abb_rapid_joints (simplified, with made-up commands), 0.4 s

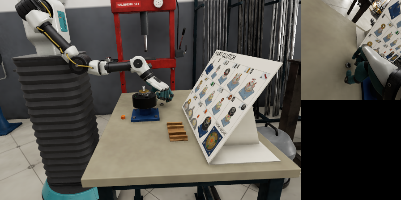R joints 31 1 61 -12 -57 22, 613 -277 865, -1 0 -100, 94 -33 0, 27, tips 16 18 107, 16 76 108, 6 43 74, -10 40 66, -21 39 59. Torso joints 443. Base. Camera 577 -1162 1185, -2 95 -32, 100 0 -5
MoveAbsJ [31.1,1.5,60.9,-12.1,-57.2,22.1], v10, fine, tool0;
g_MoveTo 26.8;
Set_thumb [16.1,18.0,107.3];
Set_index [16.0,76.2,108.0];
Set_middle [6.1,43.4,74.0];
Set_ring [-9.8,40.2,65.7];
Set_little [-21.4,38.9,59.4];
Set_torso [443.1];
Set_base [0.0,0.0,0.0];

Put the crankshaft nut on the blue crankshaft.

MoveAbsJ [31.3,1.4,56.9,-12.7,-53.4,23.1], v50, fine, tool0;
g_MoveTo 18.7;
Set_thumb [17.1,22.6,107.0];
Set_index [16.9,68.9,107.9];
Set_middle [6.1,43.4,75.1];
Set_ring [-9.8,40.2,66.7];
Set_little [-21.3,38.9,60.1];
Set_base [0.1,0.1,0.0];
